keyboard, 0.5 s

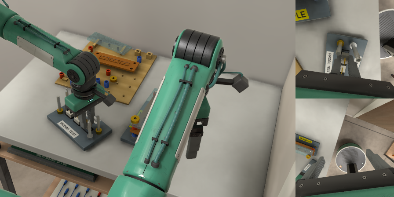R 108 617 565, 0 100 0, 15 0 -99, 110. L -144 866 820, -1 100 0, -70 0 -71, 17. Base. Camera 917, 3 68 73, 100 -5 0

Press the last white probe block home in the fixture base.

L> a1 f6 w1 x17
